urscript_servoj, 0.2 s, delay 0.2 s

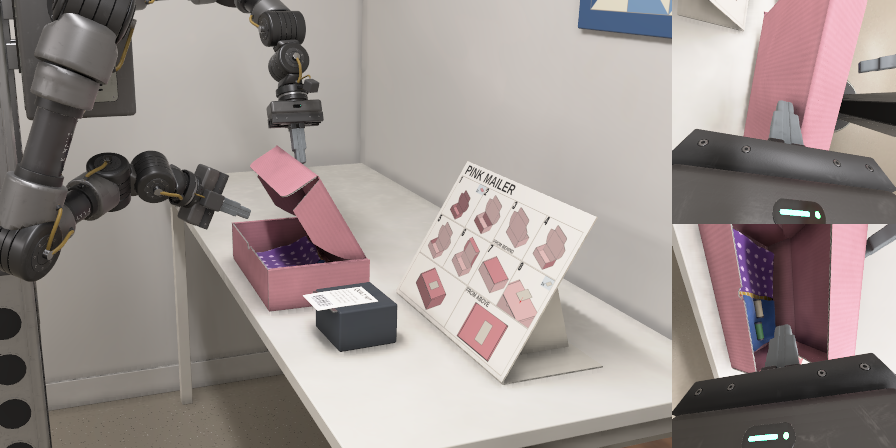R joints -25 8 -52 131 45 -33 -117, 337 -65 954, 85 25 -46, 44 13 89, 0. L joints 97 21 -116 105 -41 4 -98, 491 44 1029, -1 -42 -91, -100 3 0, 0. Torso joints 870. Base. Camera -32 -1623 1412, 33 90 -29, 94 -34 1
servoj([-0.4319, 0.1461, -0.9029, 2.2823, 0.7939, -0.5756, -2.0333]) # right
rq_move(255) # right
servoj([1.6914, 0.3643, -2.0290, 1.8399, -0.7145, 0.0634, -1.7032]) # left
rq_move(255) # left
set_torso([0.870])
set_base([0.000, 0.000, 0.0000])

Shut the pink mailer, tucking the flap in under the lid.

servoj([-0.4319, 0.1456, -0.9029, 2.2827, 0.7944, -0.5758, -2.0344]) # right
servoj([1.6793, 0.3701, -2.0311, 1.8704, -0.7111, 0.0330, -1.6935]) # left
rq_move(254) # left
set_base([0.000, 0.000, 0.0003])
